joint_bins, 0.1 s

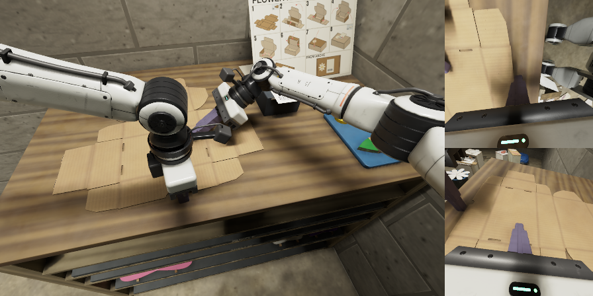R joints 76 15 -87 52 -50 64 -81, 551 63 839, -15 76 -63, 98 21 2, 0. L joints 105 23 -112 114 97 -73 14, 364 75 833, -1 5 -100, -96 -29 -1, 0. Torso joints 298. Base. Head -3 50. Camera 144 -5 1263, 64 -3 -76, -5 -100 0

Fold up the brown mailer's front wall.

128 128 128 127 128 128 128 0 128 135 130 131 127 132 125 0 128 128 128 128 128 128
